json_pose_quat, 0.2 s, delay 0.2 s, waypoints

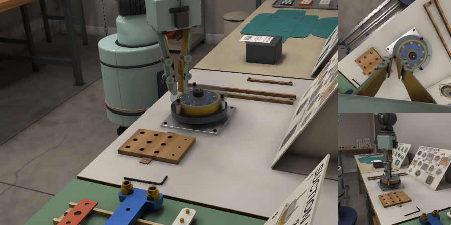R 460 -585 944, 0 0 -100, 69 72 0, 16. Base. Camera 934 -1622 1413, -39 81 -43, 91 41 -6
{"arm": {"position": [0.460, -0.585, 0.944], "rotation": [0.000, 0.371, 0.928, -0.002], "gripper": 0.016}, "base": [0.000, 0.000, 0.000]}

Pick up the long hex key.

{"arm": {"rotation": [-0.001, 0.371, 0.929, -0.001], "gripper": 0.015}, "base": [0.000, -0.008, 0.000]}
